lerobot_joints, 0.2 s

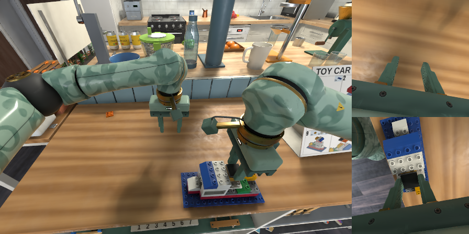R joints 98 31 -72 125 -136 134 121, 405 -100 114, 0 0 -100, 97 23 0, 31. L joints 105 25 -84 97 129 -118 -60, 529 89 90, 0 1 -100, -17 99 1, 45. Torso joints 195. Base. Head 10 42. Camera 215 14 434, 73 13 -67, 17 -98 0
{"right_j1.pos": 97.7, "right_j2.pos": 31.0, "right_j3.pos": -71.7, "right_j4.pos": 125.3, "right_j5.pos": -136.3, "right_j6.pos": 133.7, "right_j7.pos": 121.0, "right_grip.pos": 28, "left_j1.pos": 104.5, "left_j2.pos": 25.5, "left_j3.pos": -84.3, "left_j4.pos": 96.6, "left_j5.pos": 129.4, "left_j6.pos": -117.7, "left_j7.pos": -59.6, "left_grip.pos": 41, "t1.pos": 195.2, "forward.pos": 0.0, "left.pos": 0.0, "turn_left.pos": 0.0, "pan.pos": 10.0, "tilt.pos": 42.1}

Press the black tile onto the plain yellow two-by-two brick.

{"right_j1.pos": 96.8, "right_j2.pos": 31.2, "right_j3.pos": -72.1, "right_j4.pos": 125.4, "right_j5.pos": -136.9, "right_j6.pos": 133.0, "right_j7.pos": 121.1, "right_grip.pos": 0, "left_j1.pos": 104.5, "left_j2.pos": 25.4, "left_j3.pos": -84.3, "left_j4.pos": 96.4, "left_j5.pos": 129.4, "left_j6.pos": -117.7, "left_j7.pos": -59.7, "left_grip.pos": 41, "t1.pos": 195.1, "forward.pos": 0.2, "left.pos": 0.0, "turn_left.pos": 0.0, "pan.pos": 10.0, "tilt.pos": 42.1}
